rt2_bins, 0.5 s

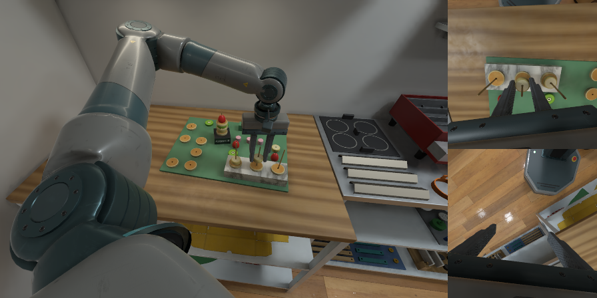R 463 -241 238, 0 0 -100, 0 100 0, 128. L 506 314 99, 0 0 -100, -72 69 0, 34. Base. Head 47 44. Camera 111 61 579, 49 53 -70, 73 -68 0

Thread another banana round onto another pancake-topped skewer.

0 128 128 128 128 128 128 0 128 128 115 129 129 128 164 128 128 128 128 128
